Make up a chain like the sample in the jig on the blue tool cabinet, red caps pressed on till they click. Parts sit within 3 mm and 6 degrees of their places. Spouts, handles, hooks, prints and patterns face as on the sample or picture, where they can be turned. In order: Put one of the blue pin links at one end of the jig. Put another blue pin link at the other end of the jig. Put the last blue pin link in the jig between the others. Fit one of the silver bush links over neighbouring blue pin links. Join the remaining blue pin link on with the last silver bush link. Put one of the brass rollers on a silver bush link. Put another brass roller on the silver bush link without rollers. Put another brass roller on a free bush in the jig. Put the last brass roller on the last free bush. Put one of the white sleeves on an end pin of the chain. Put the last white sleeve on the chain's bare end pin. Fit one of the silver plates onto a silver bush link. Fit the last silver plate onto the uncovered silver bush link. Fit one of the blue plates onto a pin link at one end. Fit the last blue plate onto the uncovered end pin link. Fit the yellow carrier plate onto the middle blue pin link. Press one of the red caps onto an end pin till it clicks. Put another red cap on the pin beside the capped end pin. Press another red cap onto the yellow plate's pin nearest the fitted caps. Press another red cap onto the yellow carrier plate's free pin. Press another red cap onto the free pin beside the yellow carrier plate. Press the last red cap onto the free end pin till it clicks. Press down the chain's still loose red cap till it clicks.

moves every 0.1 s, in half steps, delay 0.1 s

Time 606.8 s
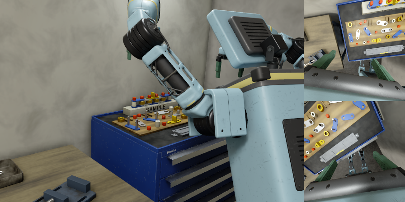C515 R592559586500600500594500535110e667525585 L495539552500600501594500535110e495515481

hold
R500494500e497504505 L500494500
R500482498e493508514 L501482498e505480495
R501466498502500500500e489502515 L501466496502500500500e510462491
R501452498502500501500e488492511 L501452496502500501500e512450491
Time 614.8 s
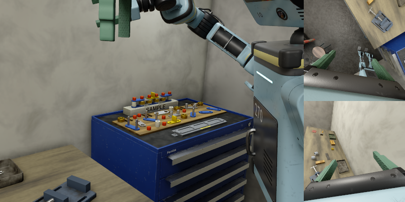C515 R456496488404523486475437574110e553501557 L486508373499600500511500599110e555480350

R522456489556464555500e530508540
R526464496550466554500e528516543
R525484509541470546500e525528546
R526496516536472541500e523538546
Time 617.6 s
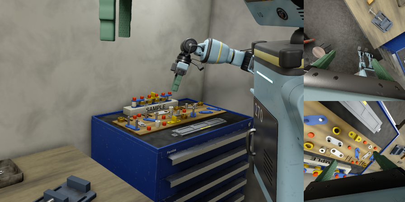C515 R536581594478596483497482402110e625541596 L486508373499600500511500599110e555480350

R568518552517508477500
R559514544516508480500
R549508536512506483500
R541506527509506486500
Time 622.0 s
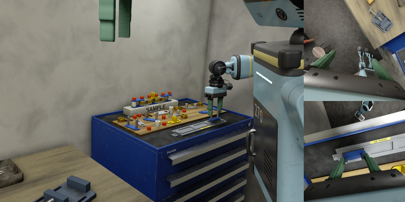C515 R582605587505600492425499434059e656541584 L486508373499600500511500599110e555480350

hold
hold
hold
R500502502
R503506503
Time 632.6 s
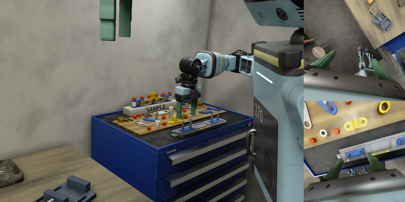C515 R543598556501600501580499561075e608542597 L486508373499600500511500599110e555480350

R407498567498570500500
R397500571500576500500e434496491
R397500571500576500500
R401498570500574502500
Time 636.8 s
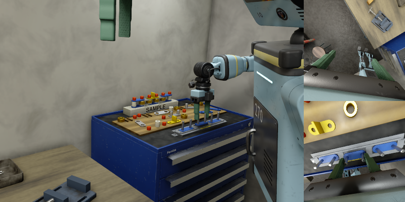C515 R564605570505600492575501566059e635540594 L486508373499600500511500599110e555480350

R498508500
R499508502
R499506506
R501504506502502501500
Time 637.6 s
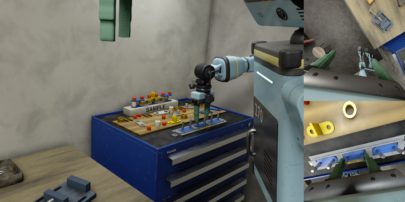C515 R564607571503600498575499566059e635540594 L486508373499600500511500599110e555480350

R500502498
hold
hold
hold
R500502500498500500513
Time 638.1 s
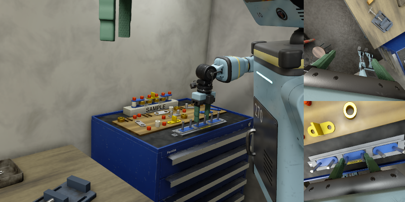C515 R564607571501600501575498566059e636540593 L486508373499600500511500599110e555480350

hold
hold
hold
R500494500
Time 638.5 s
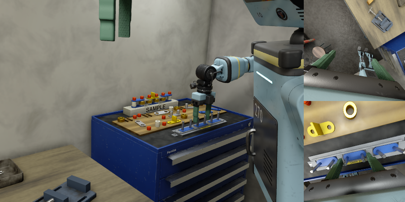C515 R564608571501600500575499566072e636540593 L486508373499600500511500599110e555480350

R500478500
R501462504
R501452512502502500500e510506498
R499456531502504500508e512508497
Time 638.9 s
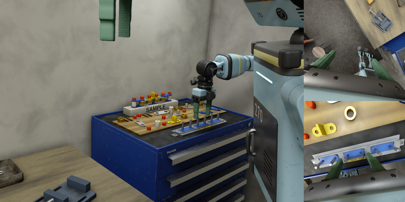C515 R564600572501600501576499565072e638540593 L486508373499600500511500599110e555480350

R498474564500508500500
R497492595500514500500
R498500613500522500500
R497502620500526500500
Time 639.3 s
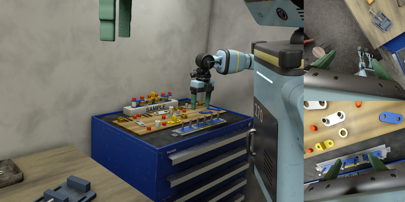C515 R563597590501600500582499557080e640540592 L486508373499600500511500599110e555480350

R496500622500530500500e489506505
R496500622502532500500e479508507
R494500623502532501500e469504509
R496508622502528500500
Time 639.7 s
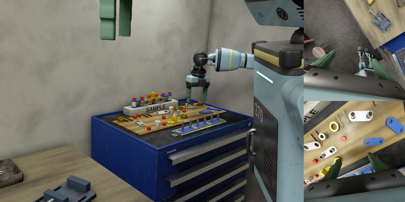C515 R563597616501600500593499537080e636540593 L486509373500600500511500599110e555480350

R495518620502524501500
R495530604502518500500
R497532575502510500500
R496526546502506500500
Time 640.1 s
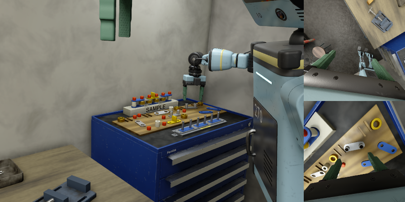C515 R562602638501600499597499524080e626541596 L486508374499600500511500599110e555480350

R498514519
R499504504
hold
hold
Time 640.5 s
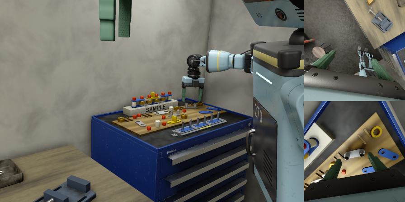C515 R562604641501600500597499522080e624541596 L486508373499600500511500599110e555480350

R500512498
R501524498
R501530498
R500528500
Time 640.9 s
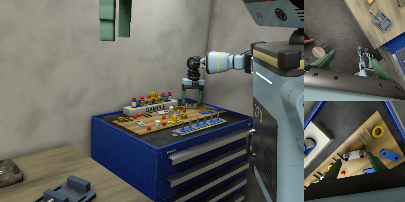C515 R562608640502600500597498522080e624541596 L486508373499600500511500599110e555480350

R498518500
R498510500500500500460
R500504500500500500460
R500502500500500500460
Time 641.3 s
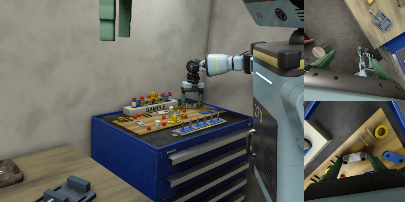C515 R562611640502600500597498522066e623541596 L486508373499600500511500599110e555480350

R500500500500500500460
R500496500500500500490
R500482500500500500490
R501462496500500500490
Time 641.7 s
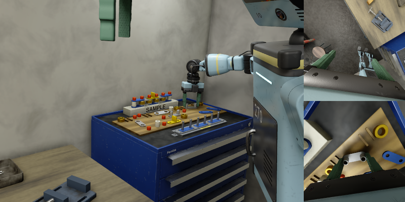C515 R562609640502600500597498522065e623541596 L486508374499600500511500599110e555480350

R507438476500496500500
R511424450500492500500
R516440418500486500500e560500486
R521470395500478500500e564504483
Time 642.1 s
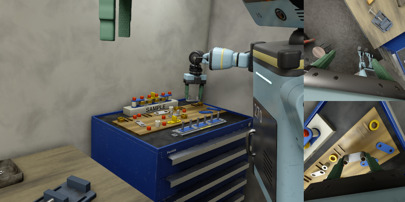C515 R563597633501600501596499526065e629540595 L486508374499600500511500599110e555480350

R522490382498472500500e561502482
R523498378498466499500e553500481
R520500376498464499500e547500483
R521502378498466500500e539500483
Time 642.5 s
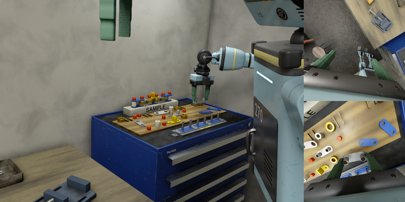C515 R568595608501600501588498547065e642540591 L486508374499600500511500599110e555480350

R521504380498470500500e531500485
R521508388498476499500e522500489
R515512414498484499500e513500495
R510518444498492500500
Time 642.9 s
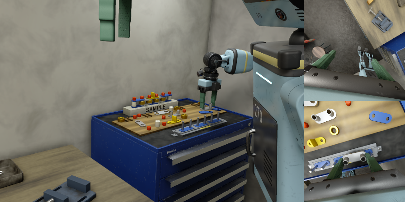C515 R573596582501600501576498565065e649540588 L486508373499600500511500599110e555480350

R504514472498496500500
hold
hold
hold
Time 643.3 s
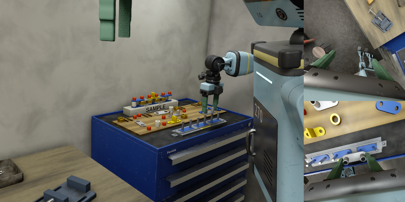C515 R574598579501600501575499566065e650540588 L486508374499600500511500599110e555480350

R500500500
R500502500
R500504500500500498500
R500508500
R500510500
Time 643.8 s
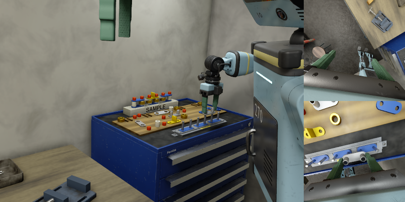C515 R573598579502600500575499566065e649540588 L486508373499600500511500599110e555480350

R500510500
R500510500
R500510500
R500510500
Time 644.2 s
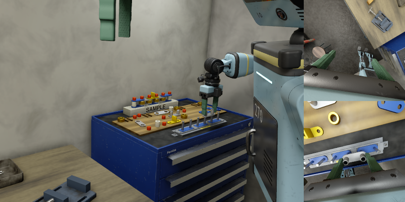C515 R574601579502600500575498566065e649540588 L486508373499600500511500599110e555480350

R500510500
R500508500
R500508500
R500510500
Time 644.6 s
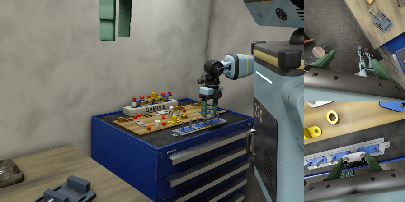C515 R574603579502600500575498566065e649540588 L486508373499600500511500599110e555480350

R500510500
R500510500
R500510500
R500510500
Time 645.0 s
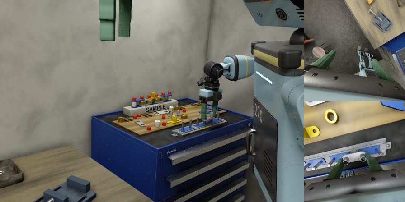C515 R574606579502600500575498566065e649539589 L486508373499600500511500599110e555480350

R500510500
R500510500
R500510500
R500510500
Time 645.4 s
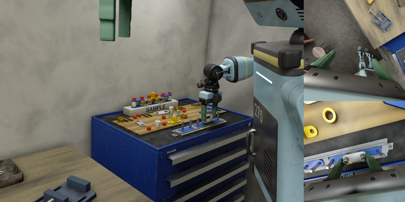C515 R574608579502600500575498566065e648539589 L486508373499600500511500599110e555480350

R500510500
R500508500
hold
R500502500
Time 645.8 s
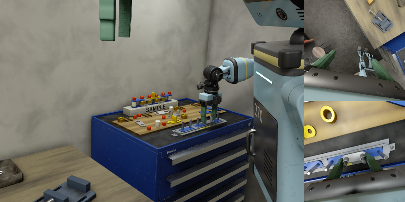C515 R574610579502600500575499566065e648539589 L486508373499600500511500599110e555480350

hold
hold
R500500500
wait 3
R500500500500500500513
hold
hold
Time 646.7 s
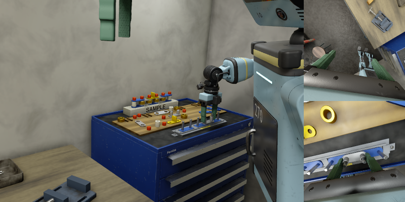C515 R574609579502600500575499566075e648539589 L486508373499600500511500599110e555480350

hold
R500494500
R500478500
R498458500
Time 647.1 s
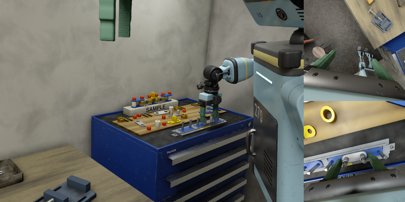C515 R574609579502600500575498566078e648539589 L486508373499600500511500599110e555480350

R495444503
R479444515
R450466534
R423490551
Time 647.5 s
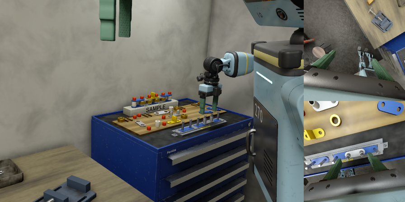C515 R572598580501600500575499566078e647539589 L486508373499600500511500599110e555480350

R404500563500498500500
R395506568
R397518567
R407528561
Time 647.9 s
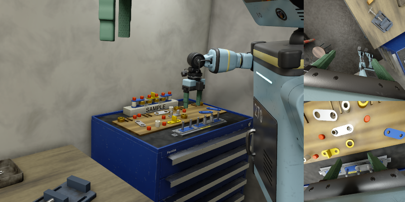C515 R552597593502600500575499566078e629540595 L486508374499600500511500599110e555480350

R433532546502498501500
R459528528
R484514512
hold
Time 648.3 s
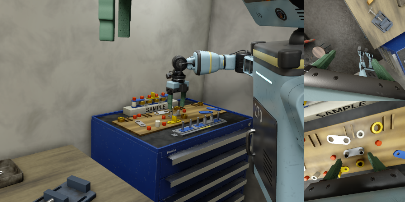C515 R537604603502600500574499567078e613542597 L486508374499600500511500599110e555480350

hold
hold
R500514500
R500526500
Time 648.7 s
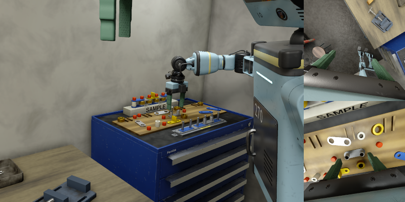C515 R537604603501600501574499567078e613542597 L486508373499600500511500599110e555480350

R500530500
R500526500
R500518500
R500510500500500500460
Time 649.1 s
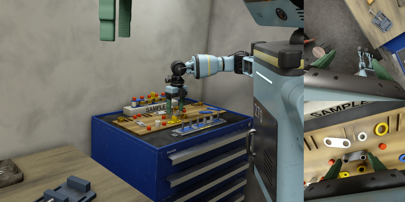C515 R537610603501600501574499567078e612543597 L486508373499600500511500599110e555480350

R500504500500500500460
R500502500500500500460
R500500500500500500490
R500498500500500500490
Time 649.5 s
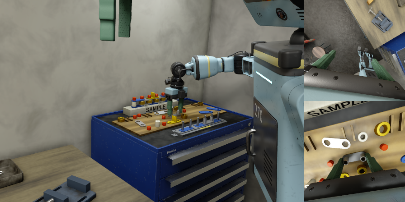C515 R537611603501600501574499567065e612543597 L486508373499600500511500599110e555480350

R500482500500500500490
R500462500
R504436491
R511424477
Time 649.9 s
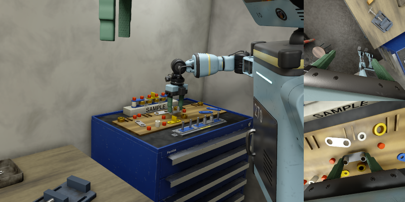C515 R537603602501600501574499567065e613542597 L486508374499600500511500599110e555480350

R523442447
R536470418
R544490399
R548498390498502499500e530502497 Le502500500
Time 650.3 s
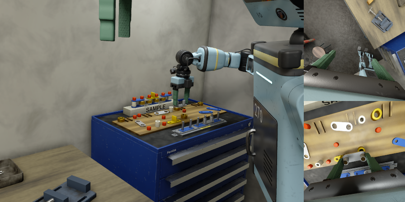C515 R544595587501600501574498567065e620540597 L486508373499600500511500599110e555480350

R550504388
R545506395
R535514420
R521518448
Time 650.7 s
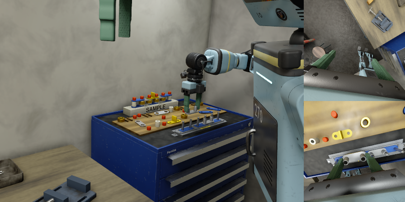C515 R553596567501600501575498567065e623540596 L486508373499600500511500599110e555480350

R511514475
hold
R500500498
hold
R500500500
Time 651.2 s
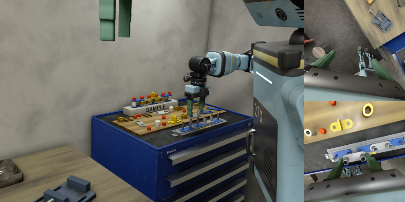C515 R555598562502600500575499567065e623540596 L486508373499600500511500599110e555480350

R500502500
R500504500500502500500
R498506500
R498510500
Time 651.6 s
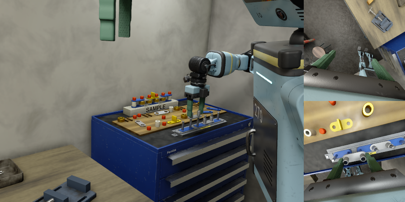C515 R554599562501600500575499566065e623540596 L486508373499600500511500599110e555480350

R500510500
R502510500
R500510500
R500510500
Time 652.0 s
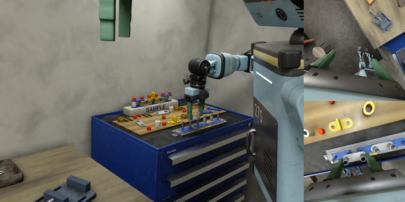C515 R555601562502600500575499566065e623541596 L486508373499600500511500599110e555480350

R500510500
R500510500
R500510500
R500510500
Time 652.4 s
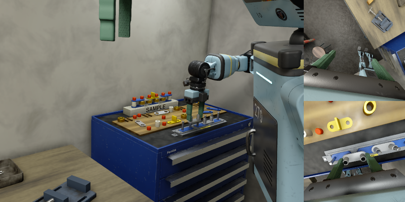C515 R555604562502600500575499566065e623541596 L486508373499600500511500599110e555480350

R500510500
R500510500
R500510500
R500510500
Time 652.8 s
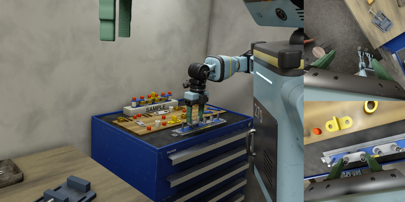C515 R555606562502600500575499566065e622541596 L486508373499600500511500599110e555480350

R500510500
R500510500
R500510500
R500508500
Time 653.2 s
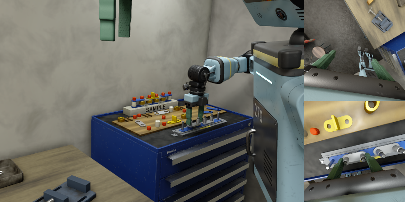C515 R555608562502600500575499566065e622541596 L486508373499600500511500599110e555480350

R498508500
R498510500
R500506500
R500500500
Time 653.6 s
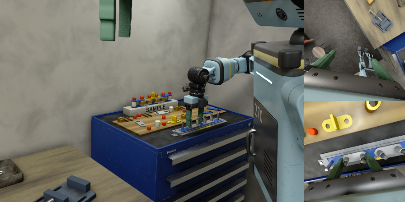C515 R555610562501600500575499566065e622541596 L486508373499600500511500599110e555480350

hold
hold
hold
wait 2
R500500500500500500513
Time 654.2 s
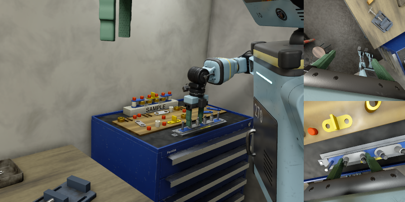C515 R555610562501600500575499566065e622541596 L486508373499600500511500599110e555480350

hold
hold
hold
R500496500
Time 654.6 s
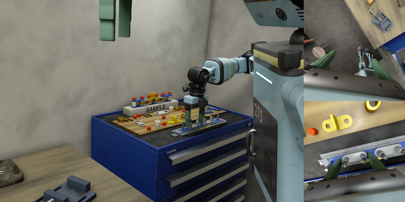C515 R554610562501600500575499566078e622541596 L486508373499600500511500599110e555480350

R500478500
R498456500
R488444503500506500500
R472446504500516500468
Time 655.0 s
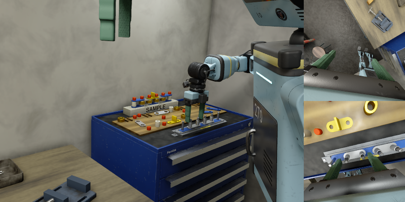C515 R554603562501600500575499566078e622541596 L486508373499600500511500599110e555480350

R432466508500536500500
R396488512500556500500
R372498515500568498500
R365500519500574500500
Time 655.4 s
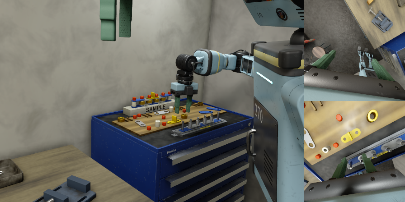C515 R537597564501600500592499539046e610542597 L486508373499600500511500599110e555480350

R362500518500578502500e384506478
R364500517500580502500e384500468
R360498518502580501500
R363504520502576500500
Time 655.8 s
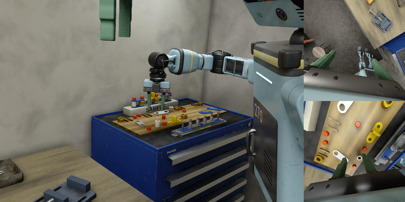C515 R504597568502600500596498474046e577544590 L486508373499600500511500599110e555480350

R377518518502568501500
R393532515502560501500
R407540514500552502500
R425538511500540502500
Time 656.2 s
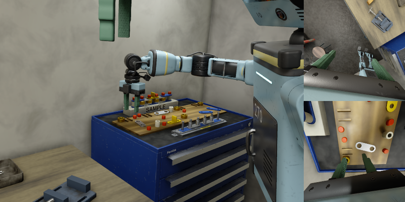C515 R482602571502600499578498437046e560546579 L486508373499600500511500599110e555480350

R447532510502526501500
R475518508502512501500
hold
hold
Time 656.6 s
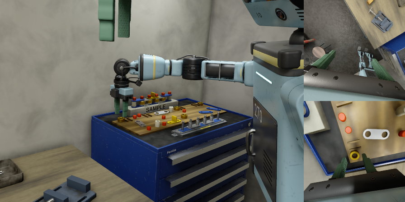C515 R473607572502600500566498425046e549548569 L486508373499600500511500599110e555480350

hold
R501512498
R501522498
R502526500
